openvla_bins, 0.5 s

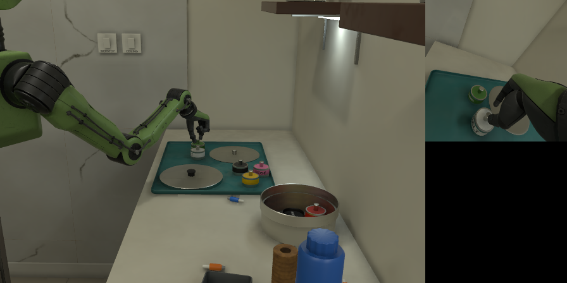R -57 -13 1650, 4 90 42, 60 -36 71, 9, tips 15 29 125, 15 64 126, 6 43 74, -10 40 66. Base. Camera 585, 1 -95 -31

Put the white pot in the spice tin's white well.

128 149 134 128 128 128 32 128 127 128 128 130 128 128 128 128 128 128 128 128 128 128
